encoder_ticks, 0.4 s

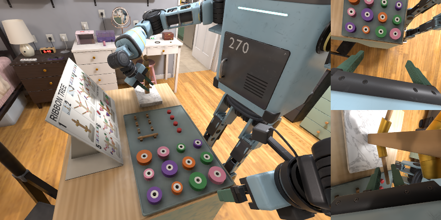R joints 83 45 -96 83 106 -102 -64, 362 -302 109, -65 2 -76, -75 -22 63, 28. L joints 65 67 -58 107 98 -85 111, 395 316 191, -9 -36 -93, -97 26 0, 110. Torso joints 509. Base. Camera 637 368 530, -39 -68 -62, -88 47 4
2992,2564,953,2987,3256,888,1315,28,2782,2808,1389,3263,3158,1082,3306,110,509,0,0,2048

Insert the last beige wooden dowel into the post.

3011,2542,963,2954,3270,862,1351,28,2781,2808,1389,3262,3158,1082,3305,110,509,0,0,2048
